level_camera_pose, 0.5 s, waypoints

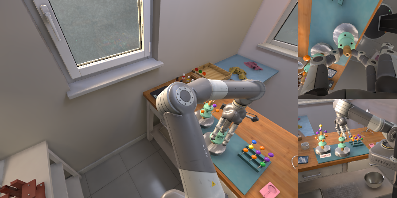R 434 650 428, -3 100 -4, -60 -5 -80, 20, tips 0 -23 176, 30 108 170, 0 20 178, -30 112 168. Base. Camera 871, 0 70 71, 100 0 0
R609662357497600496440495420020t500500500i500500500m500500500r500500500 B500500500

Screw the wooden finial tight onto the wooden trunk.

R609662356497600496441495419024t500498500i500501500m500503500
